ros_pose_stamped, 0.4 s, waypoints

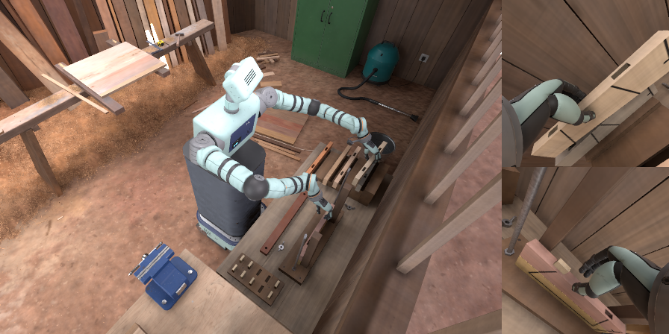R 597 -26 170, 4 -3 -100, 100 -1 4, 21, tips 12 23 105, 17 56 106, 4 57 105. L 647 369 220, 13 1 -99, -99 1 -13, 17, tips 12 -33 104, 18 -63 105, 4 -64 105. Base. Camera 710 -736 1286, -38 51 -77, 80 60 0
right_pose: {position: {x: 0.5967, y: -0.0261, z: 0.1704}, orientation: {x: 0.709, y: 0.705, z: 0.003, w: 0.022}}
right_gripper: {position: 0.0212}
right_thumb: {thumb_x: 0.0124, thumb_y: 0.0226, thumb_z: 0.1047}
right_index: {index_x: 0.0171, index_y: 0.0563, index_z: 0.1058}
right_middle: {middle_x: 0.0039, middle_y: 0.0566, middle_z: 0.1055}
left_pose: {position: {x: 0.6475, y: 0.3692, z: 0.2203}, orientation: {x: -0.703, y: 0.709, z: -0.043, w: 0.048}}
left_gripper: {position: 0.0174}
left_thumb: {thumb_x: 0.0119, thumb_y: -0.0330, thumb_z: 0.1043}
left_index: {index_x: 0.0177, index_y: -0.0625, index_z: 0.1054}
left_middle: {middle_x: 0.0041, middle_y: -0.0635, middle_z: 0.1052}
base: {forward: 0.0000, left: 0.0000, turn_left: 0.000}

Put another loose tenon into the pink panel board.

right_pose: {position: {x: 0.5504, y: -0.1687, z: 0.1552}, orientation: {x: 0.709, y: 0.705, z: 0.001, w: 0.014}}
right_gripper: {position: 0.0218}
right_thumb: {thumb_x: 0.0121, thumb_y: 0.0226, thumb_z: 0.1047}
right_index: {index_x: 0.0181, index_y: 0.0563, index_z: 0.1056}
right_middle: {middle_x: 0.0042, middle_y: 0.0569, middle_z: 0.1055}
left_pose: {position: {x: 0.5383, y: 0.3109, z: 0.2186}, orientation: {x: -0.702, y: 0.709, z: -0.042, w: 0.044}}
left_gripper: {position: 0.0026}
left_thumb: {thumb_x: 0.0129, thumb_y: -0.0489, thumb_z: 0.0977}
left_index: {index_x: 0.0171, index_y: -0.0547, index_z: 0.1038}
left_middle: {middle_x: 0.0043, middle_y: -0.0557, middle_z: 0.1030}
